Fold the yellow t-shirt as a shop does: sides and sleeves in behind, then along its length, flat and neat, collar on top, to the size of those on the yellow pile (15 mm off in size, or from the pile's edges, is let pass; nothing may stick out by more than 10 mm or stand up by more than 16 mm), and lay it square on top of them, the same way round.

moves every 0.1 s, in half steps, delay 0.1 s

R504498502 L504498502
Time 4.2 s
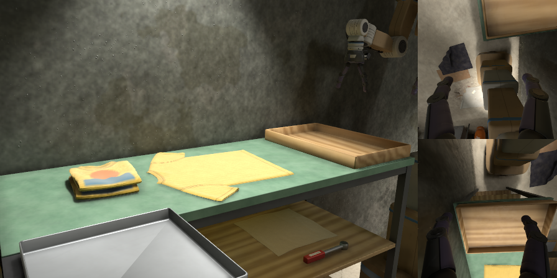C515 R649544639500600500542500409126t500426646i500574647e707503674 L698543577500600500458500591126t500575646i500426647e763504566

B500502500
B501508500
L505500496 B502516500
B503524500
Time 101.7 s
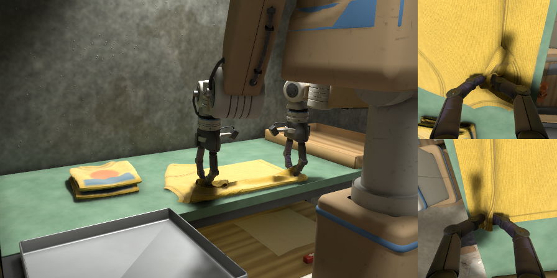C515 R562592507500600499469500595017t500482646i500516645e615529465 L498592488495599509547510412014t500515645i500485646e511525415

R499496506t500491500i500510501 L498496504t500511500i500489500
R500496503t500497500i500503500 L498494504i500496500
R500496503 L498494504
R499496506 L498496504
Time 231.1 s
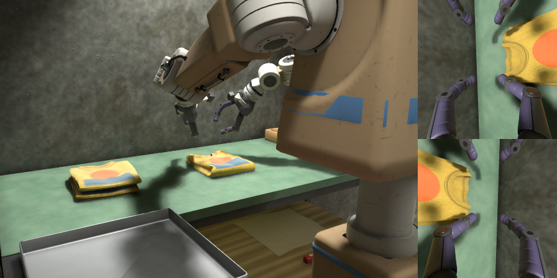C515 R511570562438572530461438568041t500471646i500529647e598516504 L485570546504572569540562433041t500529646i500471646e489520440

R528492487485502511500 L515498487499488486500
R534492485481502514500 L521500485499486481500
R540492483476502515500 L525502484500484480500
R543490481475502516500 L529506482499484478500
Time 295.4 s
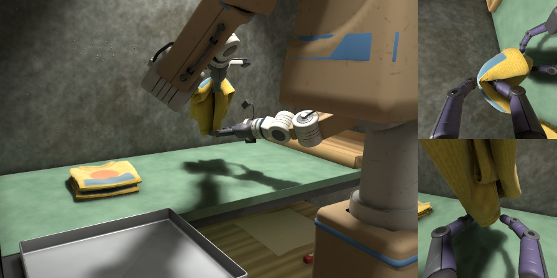C515 R509570537429521568569500572046t500469646i500531647e608532475 L504531531494551586508586450002t500506647i500488647e483520421

hold
R502496503
R503494508
R505494511
R509494513
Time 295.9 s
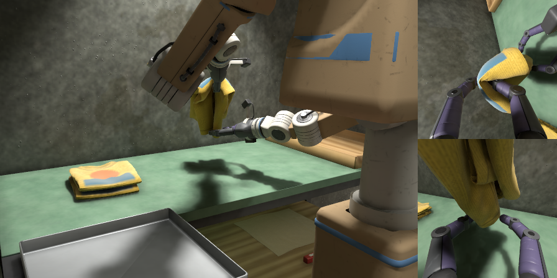C515 R509570538429521568569500572046t500469646i500531647e607532475 L504531531494551586508586450002t500506647i500488647e483520421

R515494514e507496517
R519492513e514498519
R525492514e520502517
R525494511e522504513
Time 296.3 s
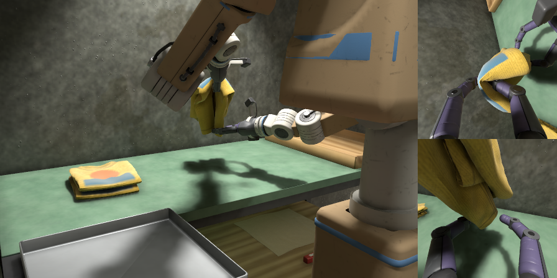C515 R512569541429521568569500572046t500469646i500531647e610532479 L504531531495551586508586450002t500506647i500488647e483520421

R526494508e522504513
R525492507e522504513
R522492506
R519492506
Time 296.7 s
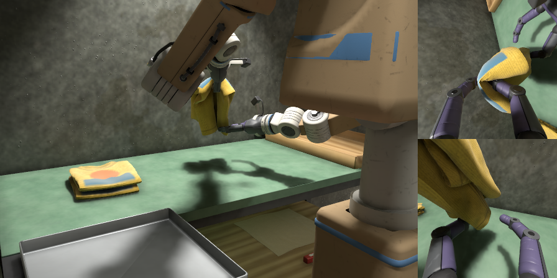C515 R517568544429521568569500572046t500469646i500531647e616533481 L504531531495551586508586450002t500506647i500488647e483520421

R516492505
R511492502
R506496501
R502496499
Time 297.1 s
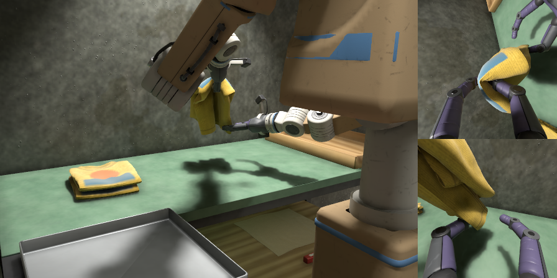C515 R520568545429521568569500572046t500469646i500531647e620534483 L504531531494551586508586450002t500506647i500488647e483520421

hold
hold
hold
hold
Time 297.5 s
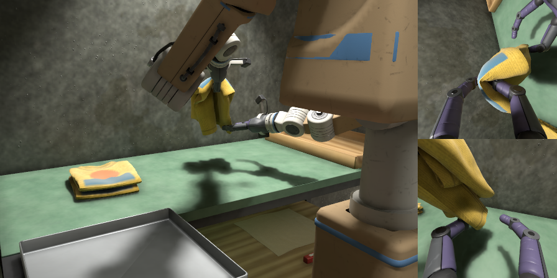C515 R520568545429521568569500572046t500469646i500531647e620534483 L504531531494551586508586450002t500506647i500488647e483520421

hold
R500496497
hold
hold
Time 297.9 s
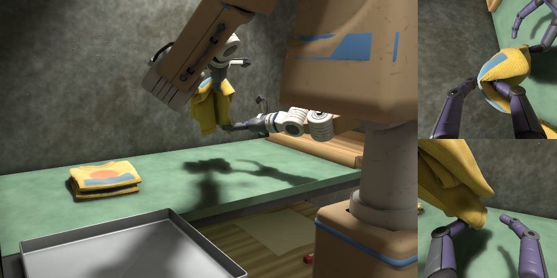C515 R519568545429521568569500572046t500469646i500531647e620534483 L504531531494551586508586450002t500506647i500488647e483520421

hold
hold
hold
hold
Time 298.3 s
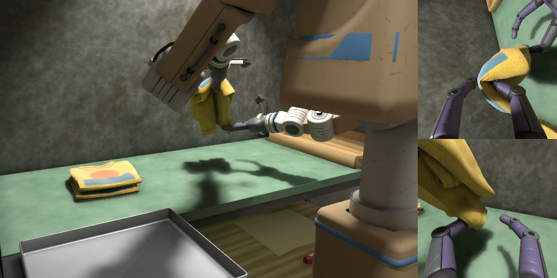C515 R519568545429521568569500572046t500469646i500531647e620534483 L504531531494551586508586450002t500506647i500488647e483520421

hold
hold
hold
hold
hold
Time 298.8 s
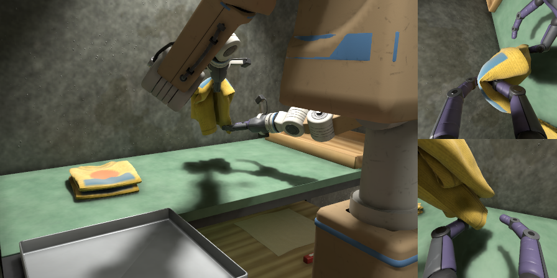C515 R519568545429521568569500572046t500469646i500531647e620534483 L504531531494551586508586450002t500506647i500488647e483520421

hold
hold
hold
hold
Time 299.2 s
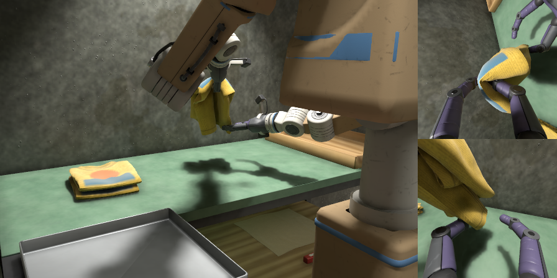C515 R519568545429521568569500572046t500469646i500531647e620534483 L504531531494551586508586450002t500506647i500488647e483520421

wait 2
R500496497505500496500t500505500i500495500
R500494497510498493500
R499492498515496487500t500505500i500495500
R500492500519496481500t500505500i500495500
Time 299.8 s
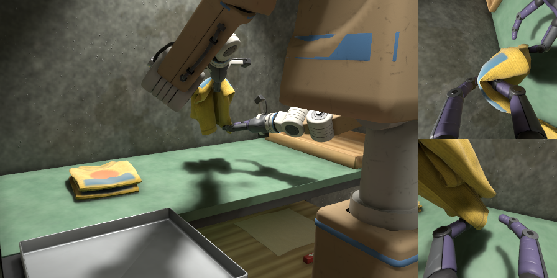C515 R519567545429521568569496573039t500472646i500528647e620534483 L504531531494551586508586450002t500506647i500488647e483520421

R499490498523494478500t500505500i500495500
R498490497527492476500t500505500i500495500
R498488497527492473500t500505500i500495500
R499488498527492473500t500505500i500495500e494486519
